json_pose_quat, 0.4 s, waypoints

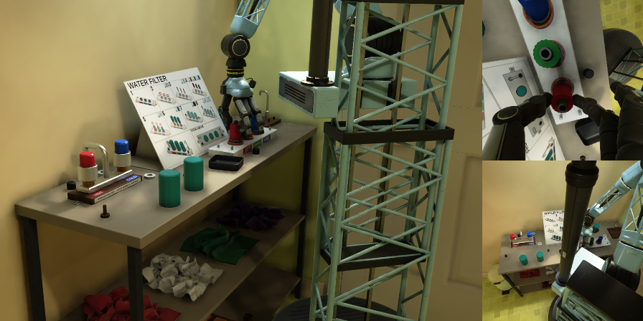R 406 306 946, 0 -3 -100, -86 -50 2, 33, tips 0 -30 176, 30 95 176, 0 26 177, -30 95 176. Camera -1373 762 1400, 92 -25 -30, -25 -97 3
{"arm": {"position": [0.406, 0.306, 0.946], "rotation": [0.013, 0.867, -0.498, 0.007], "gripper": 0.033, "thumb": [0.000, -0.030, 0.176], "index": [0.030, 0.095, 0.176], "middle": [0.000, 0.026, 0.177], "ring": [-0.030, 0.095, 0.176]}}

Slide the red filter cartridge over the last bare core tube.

{"arm": {"rotation": [0.012, 0.867, -0.498, 0.008], "gripper": 0.034, "thumb": [0.000, -0.031, 0.176], "middle": [0.000, 0.027, 0.178]}}
